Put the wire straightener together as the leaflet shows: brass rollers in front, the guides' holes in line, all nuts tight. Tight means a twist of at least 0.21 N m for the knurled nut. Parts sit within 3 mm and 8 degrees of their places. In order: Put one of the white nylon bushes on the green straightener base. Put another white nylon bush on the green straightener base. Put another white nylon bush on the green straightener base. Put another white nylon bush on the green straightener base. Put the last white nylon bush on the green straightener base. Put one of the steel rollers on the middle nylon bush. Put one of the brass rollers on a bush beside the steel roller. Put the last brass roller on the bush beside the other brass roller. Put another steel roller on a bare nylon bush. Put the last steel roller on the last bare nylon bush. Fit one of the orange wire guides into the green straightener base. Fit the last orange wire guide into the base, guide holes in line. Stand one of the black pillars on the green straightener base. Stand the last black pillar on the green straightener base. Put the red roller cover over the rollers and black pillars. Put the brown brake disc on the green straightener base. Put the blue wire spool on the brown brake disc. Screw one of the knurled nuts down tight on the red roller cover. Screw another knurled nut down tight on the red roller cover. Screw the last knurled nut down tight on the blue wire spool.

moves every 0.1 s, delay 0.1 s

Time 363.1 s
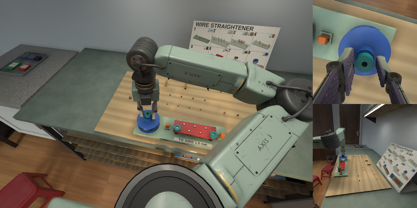C551 R491610328500600500401500486033e575562298

R500500500501438500500e500500500
R500500500500439500500e499498500
R501500500500440500500e500503500
R501500500500440500500e500499499
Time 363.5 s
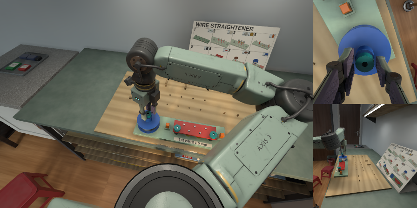C551 R491610328500600500450500413033e575562299

R500500500500439500500
R500500500500439500500e500497499
R500501500500439500500e499499500
R501500500500440500500e499496499
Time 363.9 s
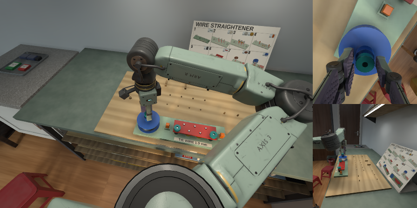C551 R491610328500600500537500407033e575563298

R500500500500440500500e500500500
R500500500500438500500e499501501
R500500500500438500500e500500500
R500500500500439500500e500503501
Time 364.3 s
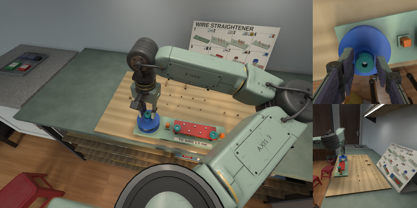C551 R491610328500600500596500471033e575563298

R500500500500440500500e500496499
R500500500500447500491
R500500500500488500500
R500500500500534500500e500484495
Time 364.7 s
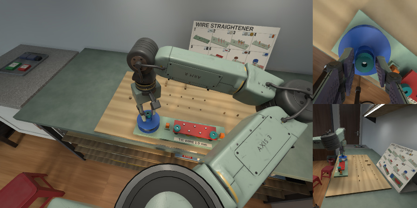C551 R491610328500600500589500545030e575563298

R500500500500557499500
R500500500500561500500
R500500500500561500497
R500500500500562500500
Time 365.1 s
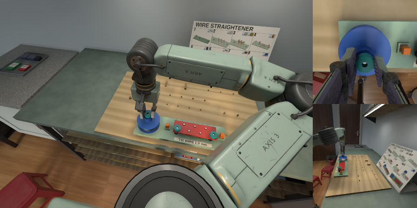C551 R491610328500600500595500468026e575555296

R500500500500561500500
R500500500501562500500e497489496
R500500500500561499500e499494498
R500500500500560500500e500500500
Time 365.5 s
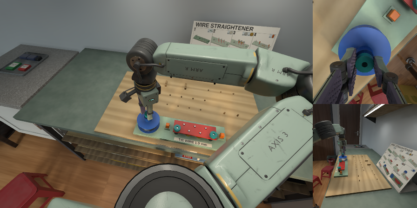C551 R491610328500600500534500406026e574547293

R500500500500562500500e500502501
R500500500500561500500e500502501
R500500500500561500500e499499500
R500500500500561500500e500498499
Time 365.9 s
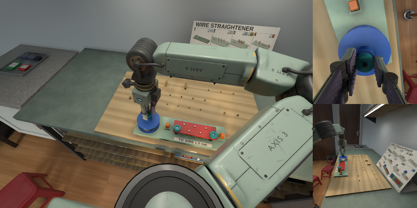C551 R491610328500600500448500415026e574547293

R500500500500561500500e498498500
R500500500500561500500e498498500
R500500500500560500500e500503501
R500500500500562500500e499499500
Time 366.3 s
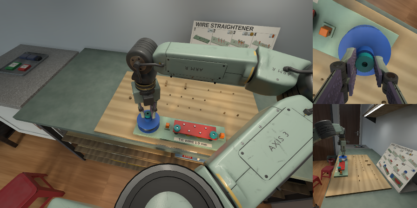C551 R491610328500600500401500487026e574546293

R500500500500562500500e499501501
R500500500500561500500e499498500
R500500500500561500500e500504502
R500500500500561500500
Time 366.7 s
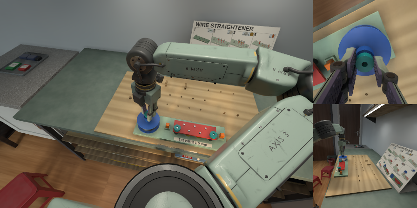C551 R491610328500600500428500570026e574546293

R500500500500561500500e496483494
R499500500500557500500
R499500500500536500500
hold
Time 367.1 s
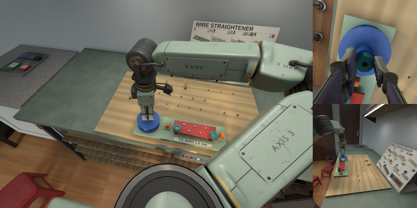C551 R491610328500600500504500600026e573541291

R499500501500502500500
hold
hold
R499500500500474501507
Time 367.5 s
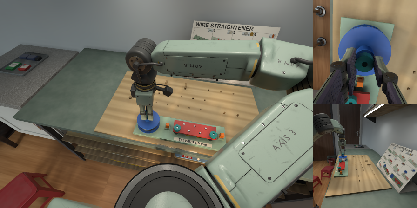C551 R491610328501600500509500600026e572538290

R499500500500449501500e507525508
R499500500499438500500
R500500501500439500500
R500500500500439500500e504528510
